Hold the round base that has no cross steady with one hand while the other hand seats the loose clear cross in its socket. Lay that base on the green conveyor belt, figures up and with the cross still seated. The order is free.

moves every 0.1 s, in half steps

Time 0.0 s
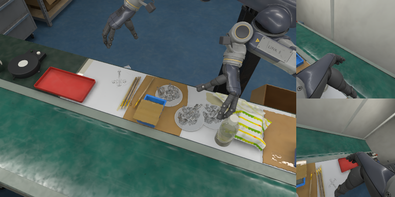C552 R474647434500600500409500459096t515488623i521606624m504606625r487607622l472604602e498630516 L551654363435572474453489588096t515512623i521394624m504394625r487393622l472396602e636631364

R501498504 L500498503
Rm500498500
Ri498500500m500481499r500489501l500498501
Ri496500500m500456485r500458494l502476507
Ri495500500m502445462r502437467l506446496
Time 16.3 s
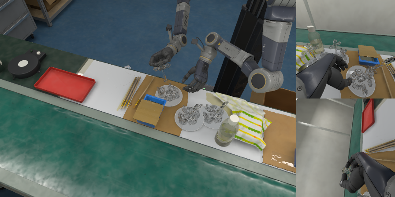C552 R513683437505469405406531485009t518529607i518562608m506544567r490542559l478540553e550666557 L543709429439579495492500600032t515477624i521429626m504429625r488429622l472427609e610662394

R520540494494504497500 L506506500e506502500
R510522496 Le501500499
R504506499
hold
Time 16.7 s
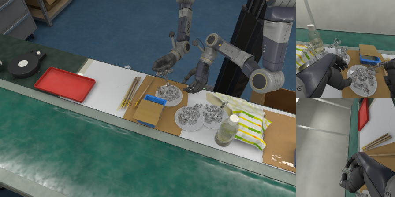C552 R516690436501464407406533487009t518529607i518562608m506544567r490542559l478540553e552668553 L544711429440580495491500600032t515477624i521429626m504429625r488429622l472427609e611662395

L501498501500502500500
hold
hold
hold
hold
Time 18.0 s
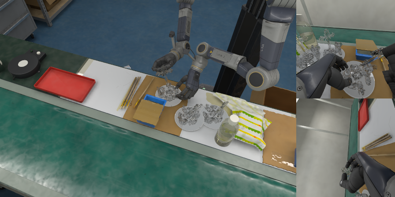C552 R516690436501465406406533487009t518529607i518562608m506544567r490542559l478540553e552668553 L535723428440580495491500600032t515477624i521429626m504429625r488429622l472427609e610665401

hold
hold
hold
Lt499501500
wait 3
R506512494497500500500 Lt500496500i500506500m500504500r500505500l500505500
R508524489494502503500
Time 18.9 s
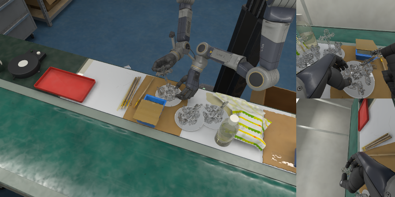C552 R516691435501464407406533487009t518529607i518562608m506544567r490542559l478540553e552668552 L535723429440580495491500600030t515476624i521431626m504430625r488430622l472428609e610665401

R510526487494502503500 Lt500496500i500506500m500504500r500505500l500505500
R508524489496500501500 Lt500496500i500501499m500504500r500505500l500505500
R506514494497500500500 Lt500501500m500504500r500505500l500505500
Lt500498499i500503499m500499500r500505500l500505500
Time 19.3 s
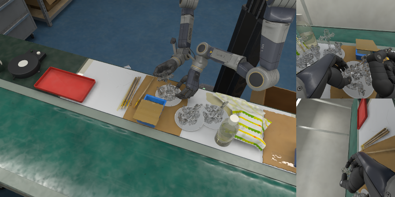C552 R518696433501461408406531486009t518529607i518562608m506544567r490542559l478540553e555670546 L535723428440580495491500600025t515474625i521434625m504434625r488437622l472435609e610665401

R501500501 Lt500493498i500506499m500500499
Lt500491498
Lm500502499
hold
Li499505499
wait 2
Lt501492498i500506499
Lm500502500
R503498500 Lt500491498
Li500506498
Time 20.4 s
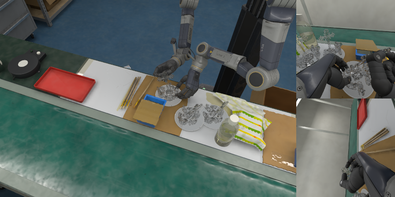C552 R518696433501461408406531486009t518529607i518562608m506544567r490542559l478540553e555670546 L535723429440580495491500600023t515472624i521435626m504434625r488440622l472438609e610665401

Li499507498m500503499r500501500
hold
Lt501490498
Lr500502499
hold
hold
Lt500489497
Lr500501500
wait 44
Lt499489497
hold
hold
hold
hold
hold
hold
hold
hold
hold
hold
hold
hold
hold
hold
hold
hold
hold
hold
hold
hold
hold
hold
hold
hold
hold
hold
hold
hold
hold
hold
R501500501
R504506501499498501500
R507512498499496501500
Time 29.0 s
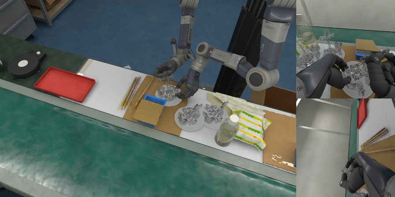C552 R518697433502460408406530485009t518529607i518562608m506544567r490542559l478540553e555670545 L535723429440580495491500600022t515472624i521435625m504434625r487441622l472438609e610665401

R506512497
R503508500
R500504503
R496502504
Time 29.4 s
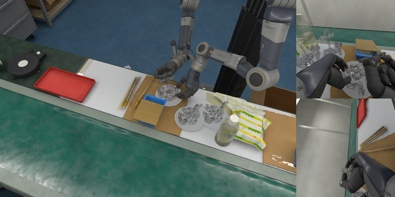C552 R519699432502460408406530484009t518529607i518562608m506544567r490542559l478540553e556671544 L535723429440580495491500600022t515472624i521435625m504434625r487441622l472438609e610665401

R493502504
R496502504
R497502503
hold
